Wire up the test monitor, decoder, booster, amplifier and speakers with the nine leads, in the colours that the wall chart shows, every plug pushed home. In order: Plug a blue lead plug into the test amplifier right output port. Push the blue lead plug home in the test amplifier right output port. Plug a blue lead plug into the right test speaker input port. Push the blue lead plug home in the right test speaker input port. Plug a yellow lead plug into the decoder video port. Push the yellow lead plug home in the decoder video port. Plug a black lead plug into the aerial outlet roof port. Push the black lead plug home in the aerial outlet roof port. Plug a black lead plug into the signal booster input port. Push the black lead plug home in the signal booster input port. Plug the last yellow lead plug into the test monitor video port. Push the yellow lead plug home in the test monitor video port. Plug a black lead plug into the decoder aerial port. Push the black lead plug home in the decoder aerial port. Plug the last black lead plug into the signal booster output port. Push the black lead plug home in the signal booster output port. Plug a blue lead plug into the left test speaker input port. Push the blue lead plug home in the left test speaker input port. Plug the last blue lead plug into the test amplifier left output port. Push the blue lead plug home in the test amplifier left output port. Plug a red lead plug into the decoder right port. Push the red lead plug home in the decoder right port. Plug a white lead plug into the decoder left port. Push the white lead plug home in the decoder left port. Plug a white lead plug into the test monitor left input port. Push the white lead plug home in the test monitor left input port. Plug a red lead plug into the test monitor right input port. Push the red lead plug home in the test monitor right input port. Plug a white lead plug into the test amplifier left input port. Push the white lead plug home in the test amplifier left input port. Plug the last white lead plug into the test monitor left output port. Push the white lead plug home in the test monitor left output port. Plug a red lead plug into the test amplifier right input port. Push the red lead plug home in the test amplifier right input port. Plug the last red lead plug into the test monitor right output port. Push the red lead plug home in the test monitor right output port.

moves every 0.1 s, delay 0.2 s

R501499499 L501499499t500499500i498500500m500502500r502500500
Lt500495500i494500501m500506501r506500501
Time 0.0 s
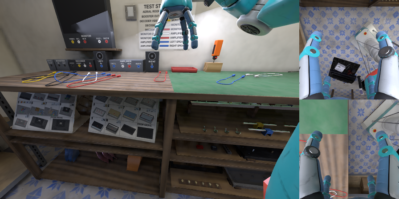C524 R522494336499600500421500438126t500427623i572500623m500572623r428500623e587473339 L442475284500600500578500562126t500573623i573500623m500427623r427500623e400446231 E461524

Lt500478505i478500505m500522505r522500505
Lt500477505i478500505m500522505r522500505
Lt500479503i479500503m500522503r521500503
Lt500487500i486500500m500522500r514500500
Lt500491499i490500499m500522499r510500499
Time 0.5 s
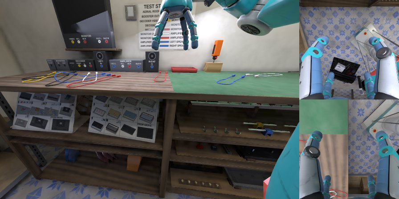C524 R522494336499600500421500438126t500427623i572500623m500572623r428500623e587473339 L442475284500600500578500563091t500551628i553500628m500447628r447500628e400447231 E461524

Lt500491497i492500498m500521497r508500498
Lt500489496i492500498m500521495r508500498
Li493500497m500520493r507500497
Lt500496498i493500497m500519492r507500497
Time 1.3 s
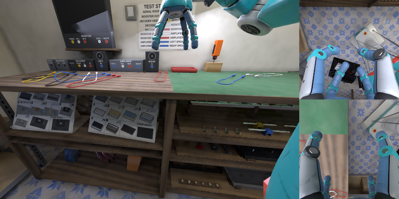C524 R522494336499600500421500438126t500427623i572500623m500572623r428500623e587473339 L442475284500600500578500563022t500531623i532500623m500496616r468500623e400447231 E461524

L500498499m500513486
L501497499m500510486
L501497499m500507489
Lm500504491
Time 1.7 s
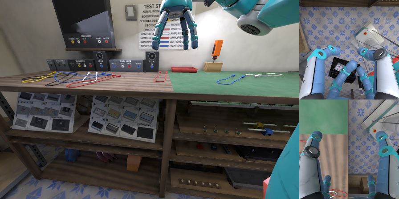C524 R522494336499600500421500438126t500427623i572500623m500572623r428500623e587473339 L442475284500600500578500563004t500531623i532500623m500513601r468500623e400446231 E461524

Lm500502492
Lm500500493
Rt500505500i498500499m500498499r502500499 Lm500500494
Rt500511503i487500503m500487503r513500503 Lm500499494
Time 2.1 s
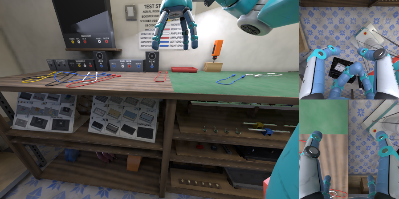C524 R522494336499600500421500438126t500427623i572500623m500572623r428500623e587473339 L442475284500600500578500563000t500531623i532500623m500519589r468500623e401446231 E461524

Rt500522505i478500505m500478505r522500505 Lm500499494
Rt500522504i478500504m500478504r522500504 Lm500499495
Rt500517502i481500502m500478502r519500502
Rt500511499i487500500m500478500r513500500
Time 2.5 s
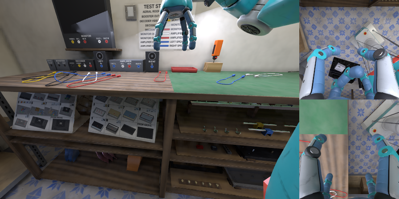C524 R522494336499600500421500438100t500444627i557500627m500557627r443500627e587473339 L442475284500600500578500563000t500531623i532500623m500518581r468500623e401446231 E461524

Rt500508498i490500499m500478498r510500499
Rt500509497i492500498m500479496r508500498
Rt500510496i493500498m500479495r507500498
Rt500507497i494500497m500480493r506500497
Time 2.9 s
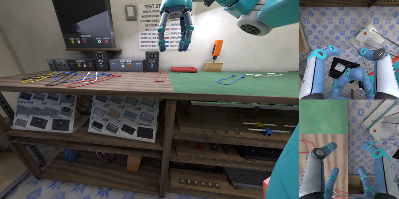C524 R522494336499600500421500438057t500460627i540500627m500531627r460500627e587473339 L442475284500600500578500563000t500531623i532500623m500517579r468500623e401446231 E461524

Ri495500497m500481491r505500497
Rm500482490
Rm500483488
Rm500485487
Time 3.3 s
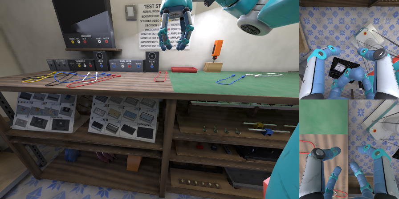C524 R522494336499600500421500438025t500469623i532500624m500507618r468500624e587473339 L442475284500600500578500563000t500531623i532500623m500517579r468500623e401446231 E461524

Rm500486486
R500497499m500487485
Rm500491487
R501498499m500495490
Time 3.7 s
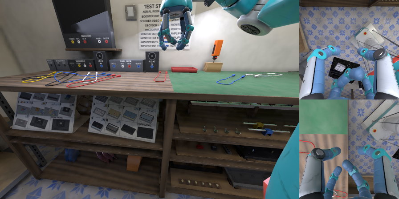C524 R522494336499600500421500438006t500469623i532500623m500488603r468500623e587473339 L442475284500600500578500563000t500531623i532500623m500517579r468500623e401446231 E461524

Rm500498492
Rm500499493
Rm500500493
R500496499m500500494e503494499 L501496499
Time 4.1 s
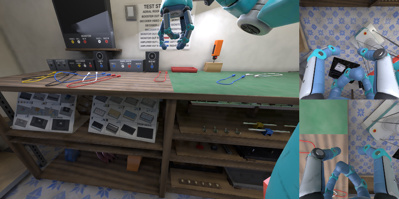C524 R522493336499600500421500438000t500469623i532500623m500482590r468500623e587473339 L442475284500600500578500563000t500531623i532500623m500517579r468500623e401446231 E461524

R501489499m500501494e503485498 L501489499e501492499
R501481499m500501494e504477497 L501481498e502485499
R501475499m500501496e503472497 L501475498e502479498
R500470499e502469497 L501471499e503474498
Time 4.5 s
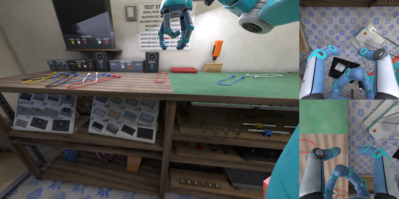C524 R522493336500600500421500438000t500469623i532500623m500482582r468500623e588469339 L442474284500600500578500563000t500531623i532500623m500517579r468500623e401445230 E461524

R501473499e502471497 L501474499e503476498
R501479499e502477498 L500479500e502481499
R500481499e502479498 L500481500e501482499
R500479500e501477498 L500479499e501480499
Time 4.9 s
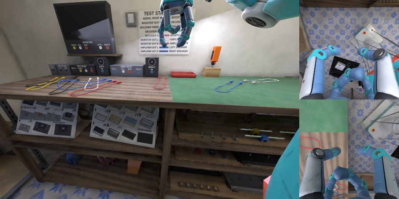C524 R522491336500600500421500438000t500469623i532500623m500483579r468500623e589467338 L442473284500600500578500563000t500531623i532500623m500517579r468500623e402444230 E461524

R500477500e502476498 L501477499e501478499
R501480499e503477498 L501480499e501480499
R500487499e503481498 L500487500e499485499
Re501490499
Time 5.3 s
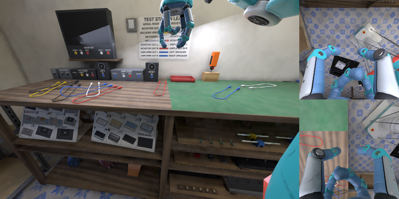C524 R522492336499600500421500438000t500469623i532500623m500483579r468500623e589466337 L442474284500600500578500562000t500531623i532500623m500517579r468500623e403445229 E461524

hold
hold
hold
hold
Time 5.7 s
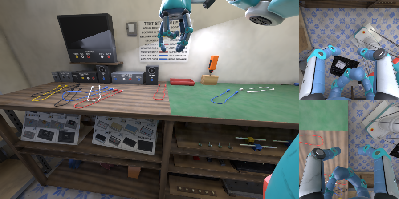C524 R522494336500600500422500438000t500469623i532500623m500483579r468500623e590467337 L442476284500600500578500563000t500531623i532500623m500517579r468500623e402447229 E461524

R495497500503488497500e492491502 L487502493504490496500e483500481
R488497502506476494500e483481503 L472506487509480492500
R483495500508472493500e480478503 L464508483512475490500
R484495500509472494500e482478501 L465508483512475490500
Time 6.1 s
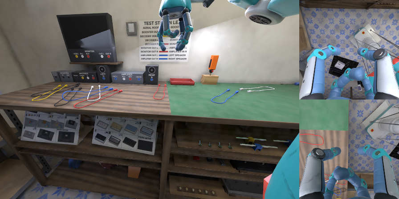C524 R520494337502600503429504429000t500469623i532500623m500483579r468500623e586463337 L438477282504600504571495570000t500531623i532500623m500517579r468500623e395448222 E461524

R487496502510471496500e487476498 L468507484513475492500
R487497502510471497500e491478497 L468508484513475494500
R485495501510471497500e491484498 L466508483514475495500
R485496501511471498500 L467508484515475496500
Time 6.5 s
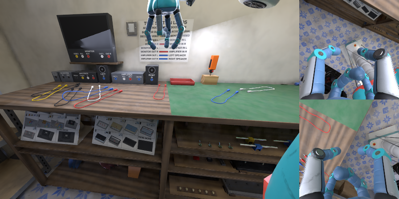C524 R514493338506598519466520408000t500469623i532500623m500483579r468500623e580454337 L423481276511596526539472588000t500531623i532500623m500517579r468500623e383455201 E461524

R486497501511472500500 L468509484515475498500
R487496501510472501500 L468508484515475499500
R487496501510471502500 L469508484514476500500
R487496501510471503500 L471508485513477501500
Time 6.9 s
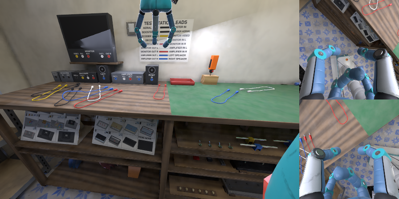C524 R507491339497594535506535407000t500469623i532500623m500483579r468500623e579452337 L409485270502587549504451587000t500531623i532500623m500517579r468500623e378459179 E461524

R488497502510472504500 L476506488511481502500
R487497502510472506500 L482504491509485502500
R487496503509472507500 L491502495505492502500
R487496503508471507500
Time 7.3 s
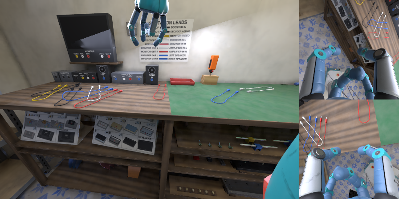C524 R501490341476587543541550424000t500469623i532500623m500483579r468500623e584454336 L397488265483577561479436574000t500531623i532500623m500517579r468500623e378460166 E461524

R487497503507471508500 L500498500
R488497502507473508500
R493497501504484506500
R498498500501494502500
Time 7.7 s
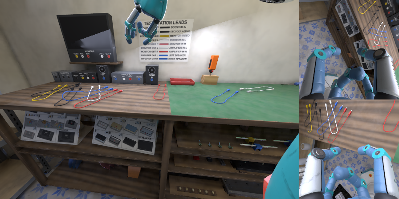C524 R494489342450578538562563453000t500469623i532500623m500483579r468500623e593457334 L395489264479575563477434571000t500531623i532500623m500517579r468500623e378460165 E461524

hold
hold
Lt500492500i492500500r508500500
Lt500485502i490500501r510500501
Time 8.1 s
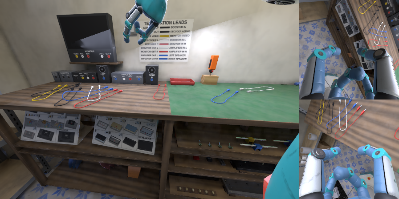C524 R493489342444575534564566461000t500469623i532500623m500483579r468500623e594457333 L395489264479575563477434572000t500531623i532500623m500517579r468500623e379460165 E461524

Lt500476494i490500501r510500501
Lt500470482i489500499r511500499
Lt500470476
Lt500477478
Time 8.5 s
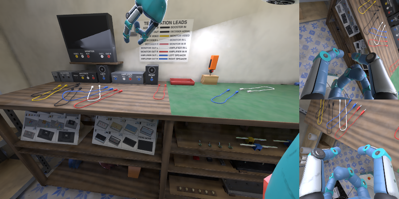C524 R493489342444575534564566461000t500469623i532500623m500483579r468500623e594457333 L395489264479575563477434572000t500505617i521500624m500517579r479500624e378460165 E461524

Lt500482481i497500500r503500500
Lt500483481
hold
Lt500488480
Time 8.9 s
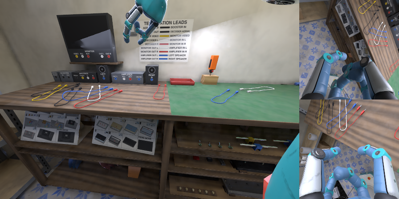C524 R493489342444575534564566460000t500469623i532500623m500483579r468500623e594457333 L395489264479575563477434572000t500489605i515500623m500515579r485500623e378460166 E461524

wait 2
Rt500517501i491500502r509500502 Lt500491485
Rt500520499
Rt500528488i489500501r511500501
Rt500531476i488500498r512500498
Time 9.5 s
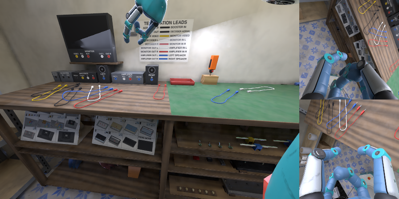C524 R493489342444575534564566460000t500478624i529500624m500483579r471500624e594457333 L395489264479575563477434572000t500486600i515500623m500514579r485500623e378460166 E461524

Rt500527476i491500498r509500498
Rt500520479
Rt500517481
hold
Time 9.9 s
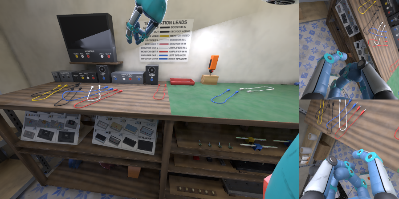C524 R493489342444575534564566460000t500508607i517500623m500483578r483500623e594457333 L395489264479575563477434572000t500486600i515500623m500515578r485500623e378460166 E461524

Rt500513480
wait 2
E508499
E532496
E565493
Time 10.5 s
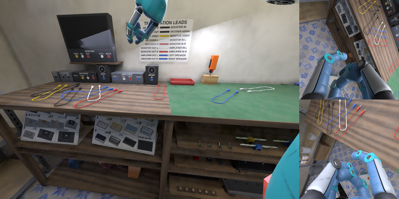C524 R493489342444575534564566460000t500514601i515500623m500486579r485500623e594457333 L395489265479575563477434572000t500486599i515500623m500515578r485500623e378460166 E461524

E597489
E614487
E613487
E593490
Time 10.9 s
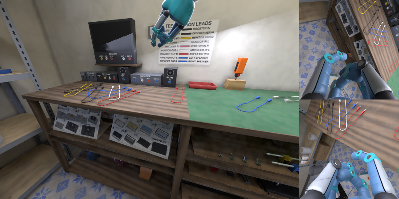C522 R525490341455575548551566444000t500514600i515500623m500486579r485500623e620458304 L410489293497575566498434575000t500486600i515500623m500515578r485500623e367461203 E477523

E559494
hold
hold
hold
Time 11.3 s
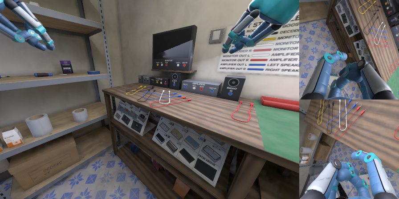C520 R566491325476575561527566429000t500514600i515500623m500486579r485500623e641459256 L441490323522575562525434571000t500486599i515500623m500515578r485500623e368462255 E499520

hold
hold
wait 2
B498500495
B494500486
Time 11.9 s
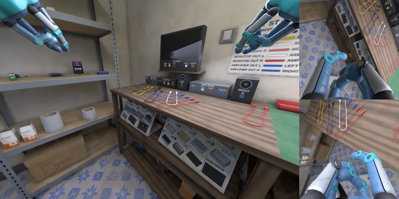C520 R568491324478575562525566429000t500514599i515500623m500486578r485500623e642459253 L443490324523575562527434570000t500486600i515500623m500515578r485500623e369462258 E500520

B490500474
R501497496 L501498497 B486500464
B483499454
R501499499 B479498444
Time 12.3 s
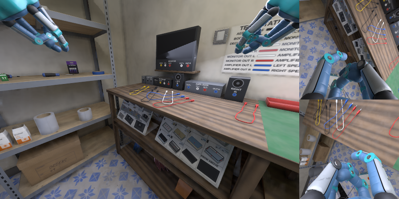C520 R568490324478575562525566429000t500514600i515500623m500485578r485500623e642459253 L444490324523575562527434570000t500486599i515500623m500515578r485500623e369462258 E500520

B476497434
R501498498501501500500 L501498499 B473497422
B471496410
B470495399
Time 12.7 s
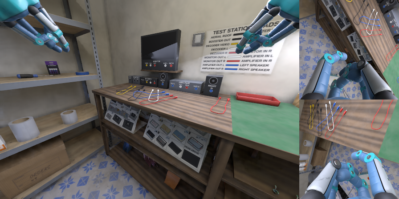C519 R569490323478575562525566429000t500514600i515500623m500485578r485500623e642459253 L444491325523575562527434570000t500486600i515500623m500515578r485500623e369462258 E500520

R501499500 L501499500 B468494392
B467493389
B466491390
R500499500 B466489393
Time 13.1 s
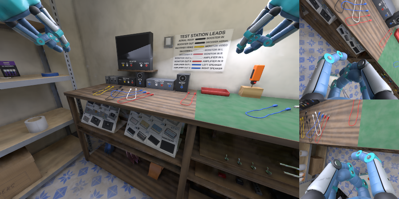C519 R569490323478575563524566429000t500514600i515500623m500485578r485500623e642459252 L444491325523575562527434570000t500486599i515500623m500515578r485500623e369462259 E500520

B467487394
B468485398
B470484403
B472482410
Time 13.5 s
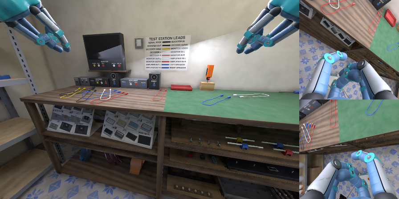C519 R569491323478575563524566429000t500514600i515500623m500485578r485500623e642459252 L444490325523575562527434570000t500486599i515500623m500515578r485500623e369462259 E500520

B475480418
B478478426
R499499500 B483477435
B487475446
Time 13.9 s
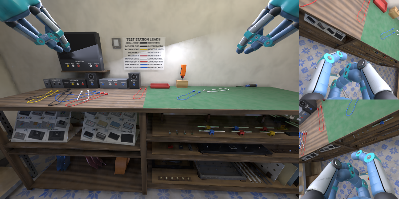C519 R569490323478575563524566429000t500515599i515500623m500485578r485500623e642459252 L444490325523575562527434570000t500486600i515500623m500515578r485500623e369462259 E500520

L499499500 B492474459
R499499500 B498473471
B506472485
R499500502 L500500501 B516472502
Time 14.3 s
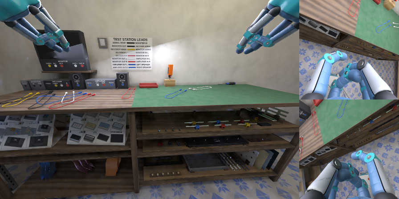C519 R569490323478575563524566429000t500515600i515500623m500485578r485500623e642459253 L444490325523575562527434570000t500486599i515500623m500515578r485500623e369462259 E500520

R499500503499499500500 B527472520
B536473527
R499499502 L499499501 B544474531
L500499500500499500500 B552476534
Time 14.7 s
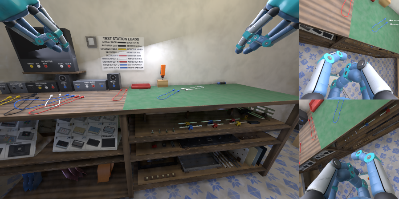C519 R569490324478575562525566429000t500514600i515500623m500485578r485500623e642459253 L444491324523575562527434570000t500486599i515500623m500515578r485500623e369462258 E500520

B559477537
B565479539
B569481540
L500498499 B571483540
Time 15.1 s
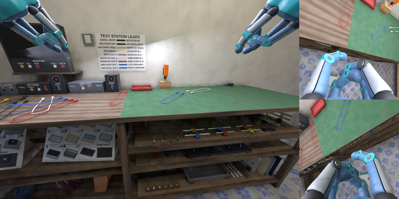C520 R568490324478575562525566429000t500515599i515500623m500485578r485500623e642459253 L443491324523575562526434570000t500486599i515500623m500515578r485500623e369462258 E500520

R499499499 B573485541
B573487541
B571489540
B568491540
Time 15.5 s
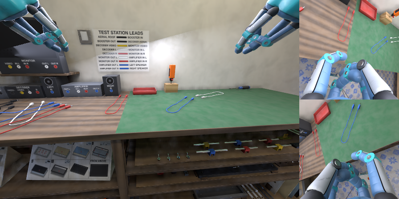C520 R568491324478575562525566429000t500514600i515500623m500485578r485500623e642459253 L443490324523575562526434570000t500485599i515500623m500515578r485500623e369462258 E500520

B564492539
B559494538
B552495537
B544496533
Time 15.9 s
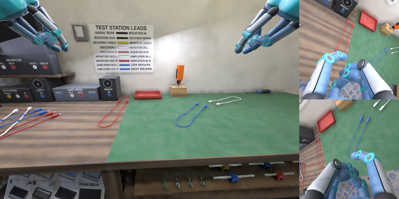C520 R568491324478575562525566429000t500515599i515500623m500485578r485500623e642459253 L443491324523575562526434571000t500486600i515500623m500515577r485500623e368462257 E500520

B536497529
B528498526
B518499522
hold
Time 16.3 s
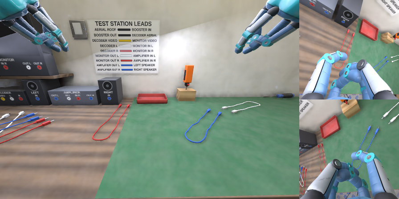C520 R568491324478575562525566429000t500515600i515500623m500485578r485500623e642459253 L443491324523575562526434571000t500486599i515500623m500515578r485500623e368462257 E500520

L500498497
hold
hold
hold
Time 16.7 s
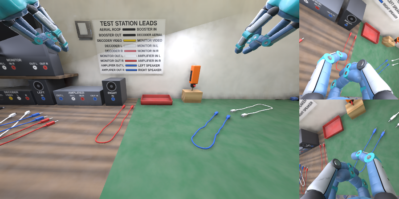C519 R568490324478575562525566429000t500514600i515500623m500485578r485500623e642459254 L443490324523575562526434570000t500485599i515500623m500515577r485500623e369462258 E500520

R500499499
hold
hold
hold
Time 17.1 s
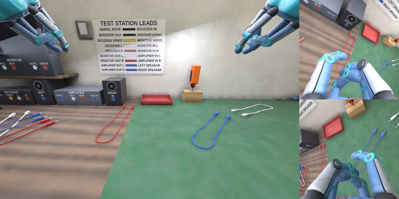C519 R568491324478575562525566429000t500515599i515500623m500485578r485500623e642459253 L443491324523575562526434570000t500486599i515500623m500515577r485500623e369462258 E500520

R512512507499498500500 B500500500
R523525513497494499500
R529531517493485496500
R528530517489476494500
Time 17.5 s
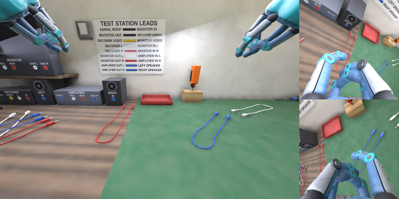C519 R573496327476577559528564429000t500515600i515500623m500485578r485500623e643461251 L443491324523575562526434570000t500485599i515500623m500515577r485500623e369462258 E500520

R527529518488471492500
R527529518489470491500
R527529517490470489500
R526528517491470488500
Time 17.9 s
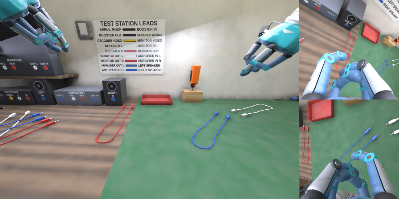C520 R585510334467588534561547437000t500515599i515500623m500485578r485500623e642467255 L443491324523575562526434570000t500486600i515500623m500515577r485500623e369462258 E500520

R526528517493470487500
R526529517494470486500
R527529517496470485500
R526529517498470484500
